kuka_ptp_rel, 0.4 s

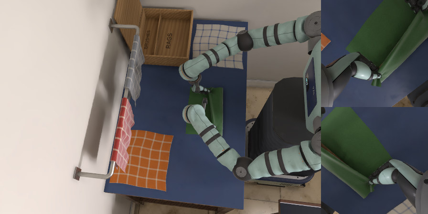R joints 61 20 -40 63 113 -139 95, 473 -91 40, -82 -1 -57, 57 0 -82, 0, tips 11 36 106, 18 42 105, 2 41 106. L joints 59 25 -46 76 119 -138 104, 438 89 45, -82 0 -57, -57 0 82, 0, tips 12 -32 106, 19 -41 105, 3 -40 104. Torso joints 236. Base. Camera 506 538 1364, 13 -37 -92, -99 -12 -9

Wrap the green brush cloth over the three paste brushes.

R: PTP_REL {A1 -0.29, A2 -0.37, A3 0.14, A4 -0.47, A5 -1.04, A6 0.61, A7 -0.81}
L: PTP_REL {A1 0.52, A2 -2.70, A3 2.51, A4 -5.37, A5 -2.74, A6 -0.95, A7 -3.18}
